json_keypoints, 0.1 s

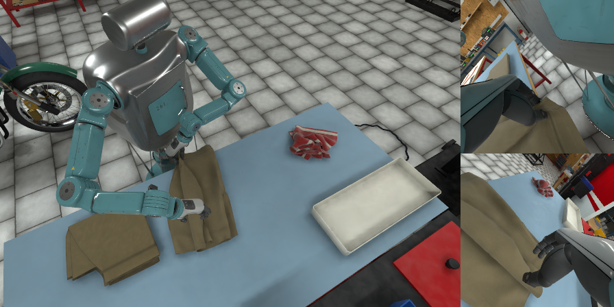R 514 -313 113, -6 -9 -99, 56 82 -11, 45, tips 15 17 125, 21 77 126, 4 77 125. L 255 -114 30, 4 8 -100, 39 92 9, 0, tips 15 -34 125, 22 -48 125, 4 -49 124. Base. Camera 830 -514 956, -35 48 -81, 83 56 -2
{"right": {"points": [521.3, -301.5, 232.3, 495.7, -339.5, 116.7, 532.2, -285.9, 109.4], "thumb": [15.3, 16.6, 124.6], "index": [21.3, 76.7, 125.6], "middle": [4.0, 76.9, 125.2]}, "left": {"points": [250.4, -123.1, 149.8, 258.5, -104.5, 31.1, 250.7, -122.8, 29.4], "thumb": [15.2, -33.8, 124.9], "index": [21.5, -48.0, 124.9], "middle": [3.9, -49.1, 123.8]}, "base": [0.0, 0.0, 0.000]}

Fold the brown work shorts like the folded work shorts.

{"right": {"points": [523.6, -268.1, 221.5, 493.8, -310.7, 108.5, 530.1, -257.2, 97.8], "thumb": [15.4, 15.9, 124.5], "index": [21.3, 77.1, 125.7], "middle": [4.1, 77.1, 125.2]}, "left": {"points": [250.3, -123.0, 149.8, 258.4, -104.5, 31.1, 250.6, -122.8, 29.4], "thumb": [18.9, -65.1, 111.4], "index": [18.3, -28.5, 114.7], "middle": [4.7, -42.2, 119.9]}, "base": [0.1, 0.2, 0.000]}
